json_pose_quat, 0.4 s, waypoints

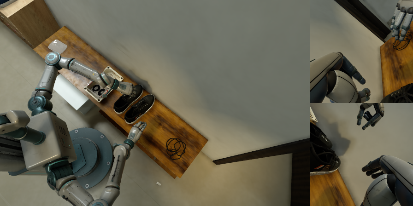R 533 -107 583, 52 10 -85, 55 72 43, 93, tips 15 -10 122, 22 103 119, 4 105 123, -12 106 119, -29 101 99. L 578 114 664, 35 -6 -93, -68 67 -30, 0, tips 15 -35 121, 16 -61 122, 7 -36 86, -9 -31 78, -18 -32 70. Camera 466 -383 1849, 18 31 -94, 91 -42 4
{"right": {"position": [0.533, -0.107, 0.583], "rotation": [0.235, 0.346, 0.896, 0.146], "gripper": 0.093, "thumb": [0.015, -0.010, 0.122], "index": [0.022, 0.103, 0.119], "middle": [0.004, 0.105, 0.123], "ring": [-0.012, 0.106, 0.119], "little": [-0.029, 0.101, 0.099]}, "left": {"position": [0.578, 0.114, 0.664], "rotation": [0.152, -0.395, 0.900, -0.101], "gripper": 0.000, "thumb": [0.015, -0.035, 0.121], "index": [0.016, -0.061, 0.122], "middle": [0.007, -0.036, 0.086], "ring": [-0.009, -0.031, 0.078], "little": [-0.018, -0.032, 0.070]}}

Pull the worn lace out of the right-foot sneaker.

{"right": {"position": [0.500, -0.069, 0.584], "rotation": [0.304, 0.223, 0.919, 0.120], "ring": [-0.013, 0.105, 0.120]}, "left": {"position": [0.600, 0.100, 0.632], "rotation": [0.148, -0.278, 0.949, -0.028], "gripper": 0.001, "thumb": [0.015, -0.032, 0.122], "index": [0.016, -0.062, 0.122], "middle": [0.007, -0.036, 0.087], "little": [-0.018, -0.032, 0.071]}}
